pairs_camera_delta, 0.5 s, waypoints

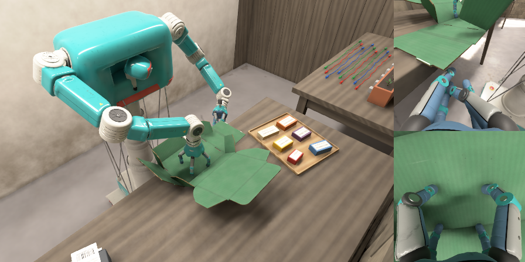R -10 140 1156, 2 74 67, 99 9 -14, 99, tips 0 -56 123, 57 0 122, 0 56 123, -56 0 123. L 106 -19 1405, -21 86 -46, -76 -45 -47, 0, tips 0 -21 112, 18 0 130, 0 -25 131, -18 0 131. Base. Camera 1676, -2 -74 -67

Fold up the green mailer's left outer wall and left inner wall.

R: position x=-2 y=+9 z=+9 rotation rx=+0.1 ry=+0.2 rz=+0.3 grip=+1 thumb thumb_x=+0 thumb_y=-1 thumb_z=+1 index index_x=+0 index_y=+0 index_z=+2 middle middle_x=+0 middle_y=+0 middle_z=+0 ring ring_x=+5 ring_y=+0 ring_z=+1 | L: position x=+1 y=-38 z=-60 rotation rx=+0.4 ry=+0.2 rz=+0.3 thumb thumb_x=+0 thumb_y=-3 thumb_z=-3 index index_x=+0 index_y=+0 index_z=+0 middle middle_x=+0 middle_y=+3 middle_z=-1 ring ring_x=+0 ring_y=+0 ring_z=+0 | base forward=+1 left=+0 turn_left=+0.0
